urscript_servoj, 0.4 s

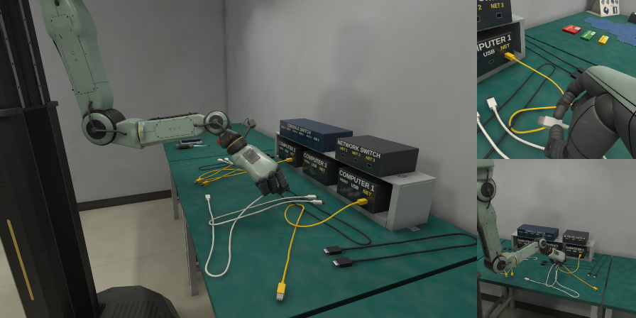R joints 8 2 95 -18 -58 65, 631 -103 874, 37 22 -90, 49 -87 -2, 2, tips 21 41 129, 26 70 132, 8 54 76, -14 52 67. Torso joints 758. Base. Camera 475 -837 1211, 6 95 -30, 100 -7 -2
servoj([0.1399, 0.0361, 1.6666, -0.3124, -1.0130, 1.1429])
rq_move(251)
set_thumb([0.021, 0.041, 0.129])
set_index([0.026, 0.070, 0.132])
set_middle([0.008, 0.054, 0.076])
set_ring([-0.014, 0.052, 0.067])
set_torso([0.758])
set_base([0.000, 0.000, 0.0000])

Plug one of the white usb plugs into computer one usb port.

servoj([0.0794, 0.1742, 1.4883, -0.5521, -1.1165, 1.5270])
rq_move(255)
set_thumb([0.024, 0.060, 0.118])
set_index([0.028, 0.050, 0.119])
set_base([0.000, 0.000, 0.0002])
